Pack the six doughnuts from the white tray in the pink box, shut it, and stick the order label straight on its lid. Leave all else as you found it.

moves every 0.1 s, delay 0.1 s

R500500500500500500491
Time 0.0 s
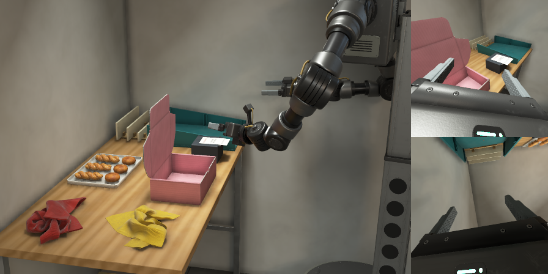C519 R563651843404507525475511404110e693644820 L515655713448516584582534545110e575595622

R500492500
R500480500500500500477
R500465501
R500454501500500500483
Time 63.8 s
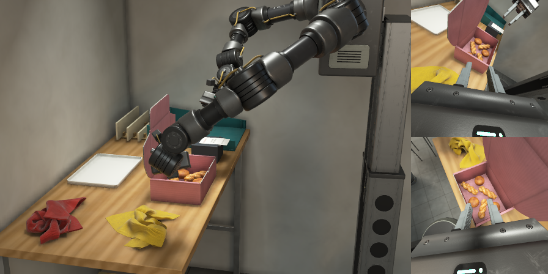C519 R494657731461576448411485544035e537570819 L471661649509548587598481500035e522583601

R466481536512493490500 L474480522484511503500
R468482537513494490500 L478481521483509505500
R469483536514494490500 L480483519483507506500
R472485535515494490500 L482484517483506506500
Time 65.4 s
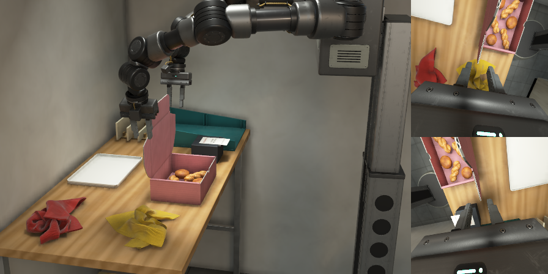C519 R470648759496598483403500523035e526550793 L449648668506597525597500477035e504554637

hold
hold
R501500500
R500502499500500500496 L500502500500499500496
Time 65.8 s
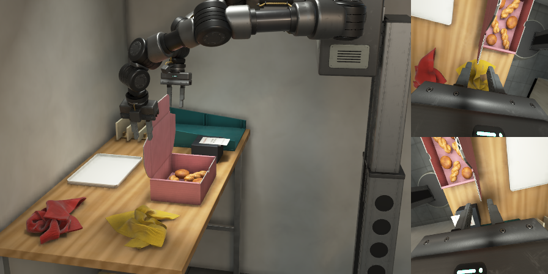C519 R470648759496598483403500523035e526550793 L450648669506597525597500477035e504554637

R499506498 L499506501
R498511498 L499511502500500501500
R498515498500500500496 L499514504499500501496
R498516498 L500515504
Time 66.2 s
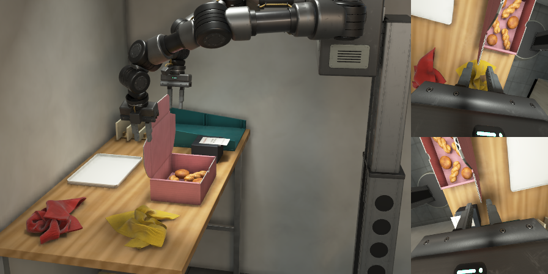C519 R470651759496598483403500523027e525554791 L449651669505597525598500478027e504557638

R499515497500499500496 L500514504500500500496
R499512498 L501512503
R500509498500500500496 L501508502500500500496
R501506499e500509499 L501506501
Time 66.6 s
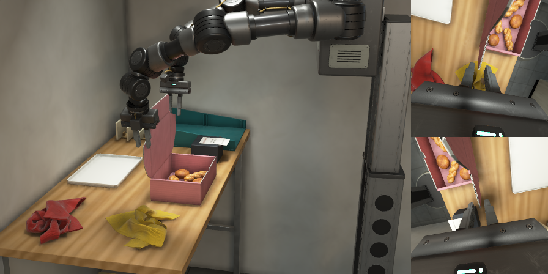C519 R469657758496598483402500522019e525558788 L449657670505597525598500478019e504561640

R500502500500500500496 L500502501500500500495
R500500501500500500500
L500499501
R500500500500500500496 L500500500500500500496
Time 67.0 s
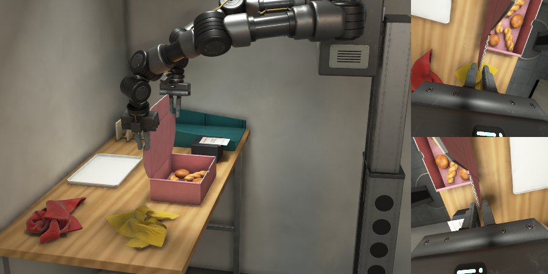C519 R469658758497598483402500522015e525560788 L449658671506597525598500478014e504561641

hold
R500500499500500500497 L500500500500500500497
hold
R501500500500500500497 L500499500500500501497
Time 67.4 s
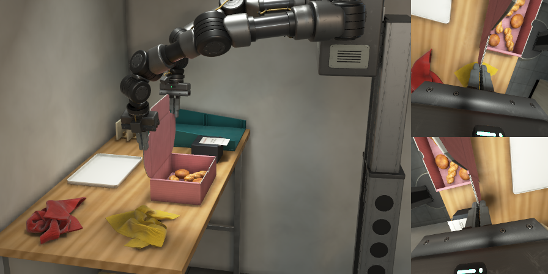C519 R469658757497598483402500522005e525560788 L449658671506597525598500478004e504561641

hold
L500499500500500500500
hold
R501500500500503500500 L502499500500497500500
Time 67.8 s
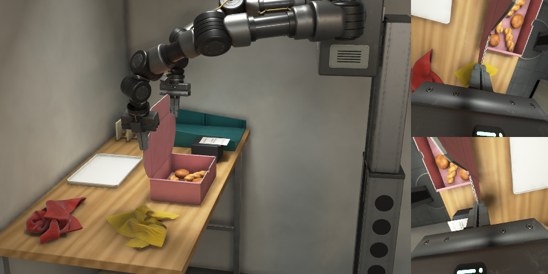C519 R469658757496598483402500522002e525560788 L449658671505597525598500478002e504561641

R504499499500507500505 L504499499500493500505
R507500498500512500500 L507500499500488500500
R509500497500516500500 L509500499500484500500
R510499496500518500500 L511499499500481500500
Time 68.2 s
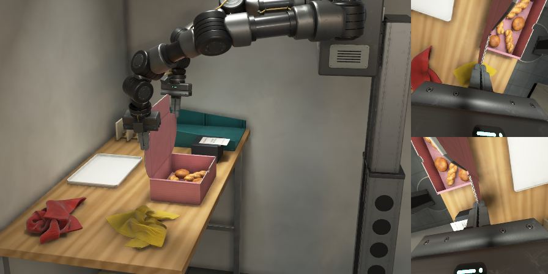C519 R471658757494598484406500534002e526559792 L451658671502597525599500490002e505560634

R509499495500519499500 L511499500501481500500
R509500495499520499500 L511500501501481500500e505504475
R509500494499520500500 L511500502501481500500
R509499493500519500500 L511499503501480500500
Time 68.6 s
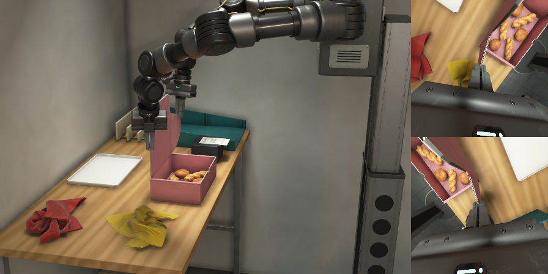C519 R475658755490598486418500557002e527560797 L455658671495597524599501516002e507560624

R508499493500519500500 L510499503501480500500
R508500493500519499500 L510499504501481499500
R507500492499520499500 L509500505501481500500
R506500491500520500500 L509500505501481500500
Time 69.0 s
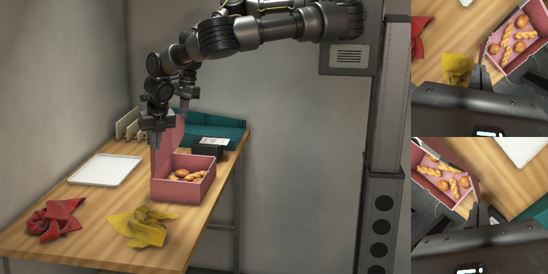C519 R478658752486598489437500577002e527562797 L459658672489597522590501543002e508562619

R506500491500519500500 L509500506501481500500
R506500490500519500500 L510500506501481501500
R507500490500519501500 L510500507501481501500
R507501490500519502500 L510500507501481502500
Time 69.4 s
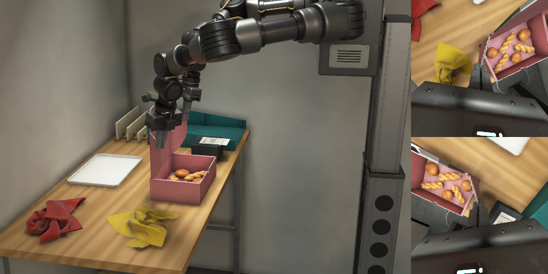C519 R480658749483598493461499592002e527564795 L463658674482597519575501566002e509564617

R506501489499519502500 L510501507501481502500
R506502489499518503500 L511501507502481503500
R506502489500518504500 L511502508502481503500
R507503489500518505500 L511502508503482504500
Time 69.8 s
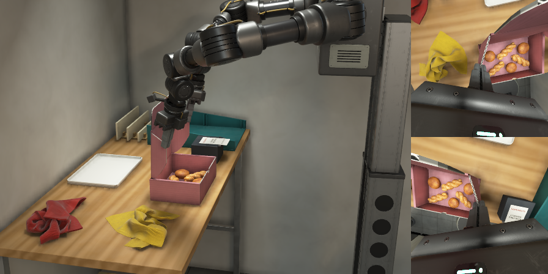C519 R482659744478598498486499599002e527567792 L467659677474595515555502584002e510566617

R507504488499518506500 L511503508503482505500
R508505489499517508500 L512505507504483507500
R510507489500516510500 L513507506504485509500
R513510490501513513500 L516510504505488512500
